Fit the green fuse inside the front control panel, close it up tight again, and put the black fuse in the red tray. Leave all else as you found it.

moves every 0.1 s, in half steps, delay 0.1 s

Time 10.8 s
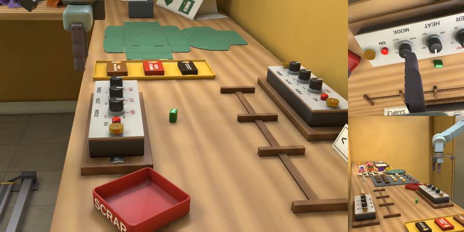C525 R460557437500600499487500599072e385472431

hold
R507504496500528500500
R520510489500572500460
R534520481500598500500
R543528469500606500500
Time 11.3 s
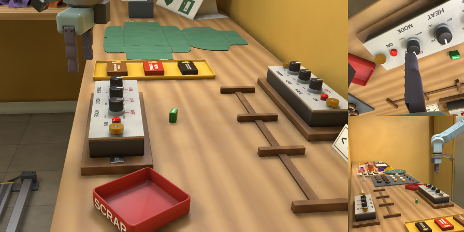C525 R463559436500600499523501597060e387473432

R550536459502606499500
R557544448502608499500
R554544447500608500500
R546540449500606500500
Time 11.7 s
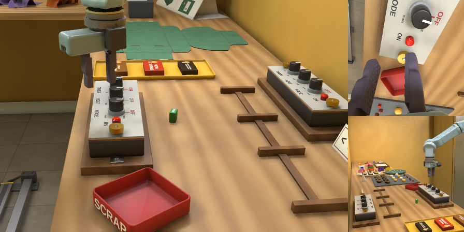C525 R474567426500600500586500551032e399479434

R538534454500608500500
R529528459500608500500
R517520467500606500500
R506514475502606499500
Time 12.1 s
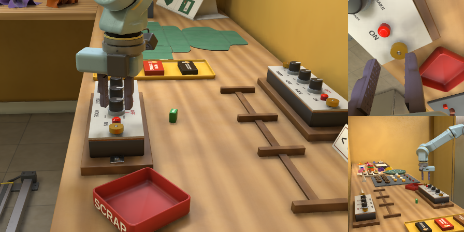C525 R481574417500600500596500473032e410486437

R503508484502578499500
R500502494500534500500
hold
hold
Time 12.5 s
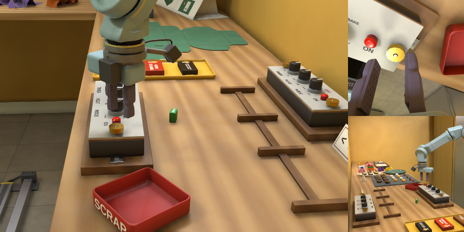C525 R482575414500600500574500432032e413489441

hold
R494510494500508500500
R487520487500516500500
R488528489500518500500
R492528494500516500500
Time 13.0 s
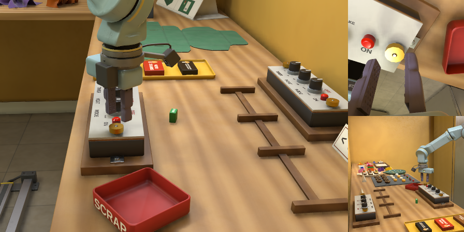C525 R480577412500600500570500428032e413489441

R494522500
R495512504
hold
R499502503
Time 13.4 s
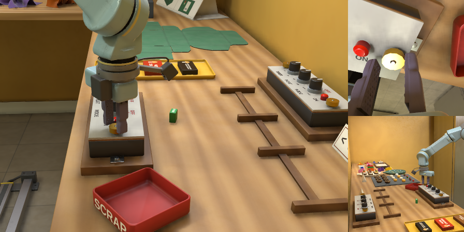C525 R479582412500600500564500424032e414490442

R501500502500500500486
hold
hold
hold
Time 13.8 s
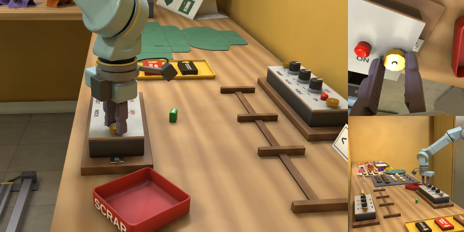C525 R479582412500600500564500423025e414490442

R500500500
hold
R500500500500500500490
hold
hold
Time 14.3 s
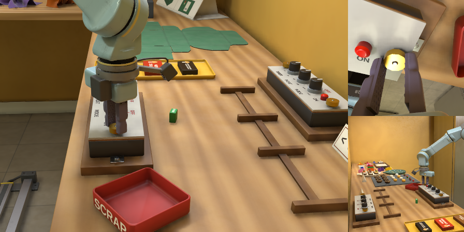C525 R479582412500600500564500423024e414490442

hold
hold
R503500503500450500500
R507500508500400500500
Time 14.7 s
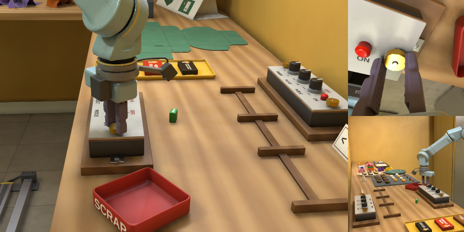C525 R479582412500600500568500426024e414490442

R506500511500384500500
R502500512500382500500
R500500513500382500500
R496500512499382498500
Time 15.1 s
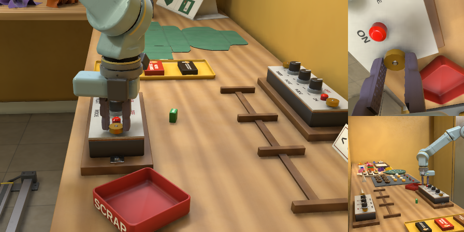C525 R480582415500600500600501505024e413488435

R493500511499382498500
R490500509500382500500
R488500508500382500500
R487500504500382500500
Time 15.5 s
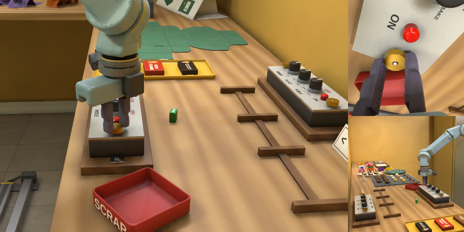C525 R479582417500600500558500581024e411486428

R486500502500386500500
R485500499500388500500
R486500496498388501500
R485500494498388501500
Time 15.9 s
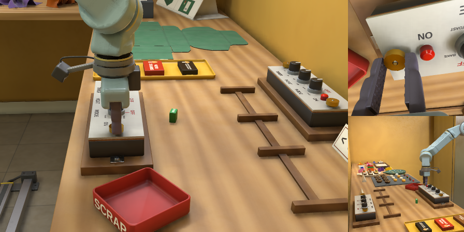C525 R476582418500600500475500597024e408485420

R487500492498388501500
R490500489500388500500
R492500488500388500500
R494500487500392500500
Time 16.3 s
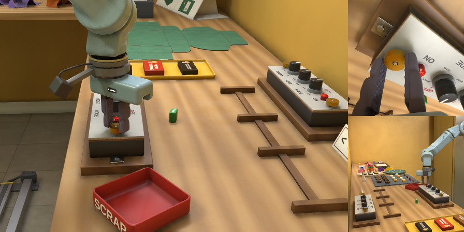C525 R474582416500600500411500545024e407484413

R496500487498394501500
R498500486498392501500
R502500487500394500500
R503500489500394500500
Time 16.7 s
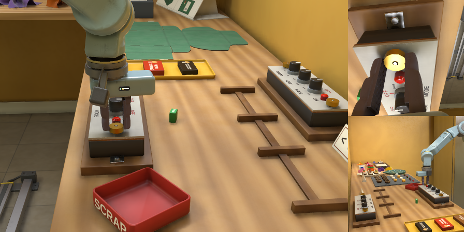C525 R474582414500600500406500466024e406485406

R504500488500402500500
R502500493500442500500
hold
hold
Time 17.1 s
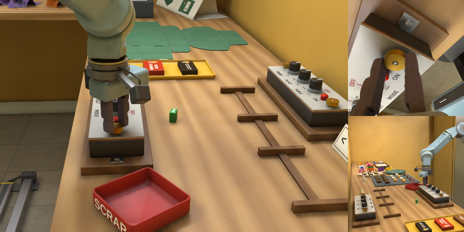C525 R475582413500600500439500421024e406487400

R497500497501502502510
R496498495501502502507
R494498494500508500500
R492496502500548500500
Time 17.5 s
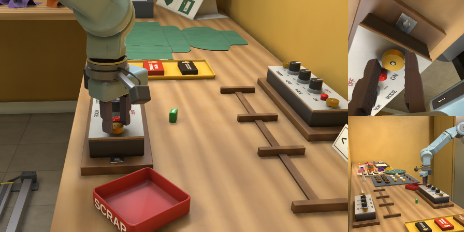C525 R475582412500600500438500421031e406488399

R492492509500590500500
R494490513500608500500
R496494512500608500500
R499498511500608500500
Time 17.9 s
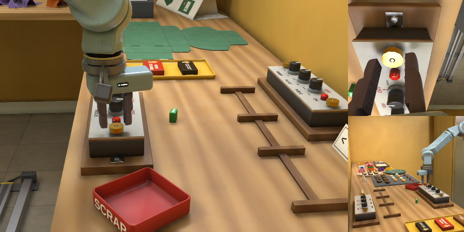C525 R473580414500600500403500475031e404485405

R502498512500606500500
R504498513500608500500
R507500515500606500500
R510500511500608500500
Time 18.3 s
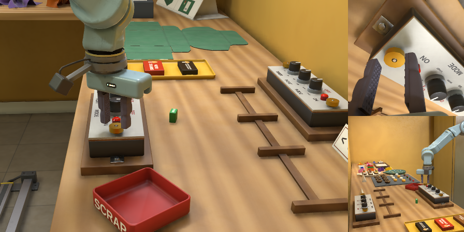C525 R474580416500600500415500553031e405483413

R511500509500610500500
R513500506500610500500
R514500504500612500500
R515500499500612500500
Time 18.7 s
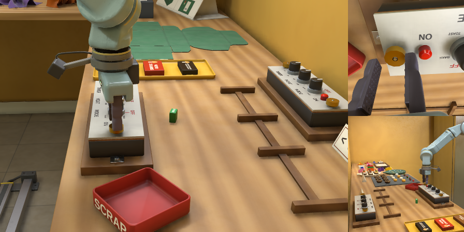C525 R476580418500600500482500598031e407484420

R514502498501614502500
R513502496503616501500
R514500491500618500500
R511500488500620500500
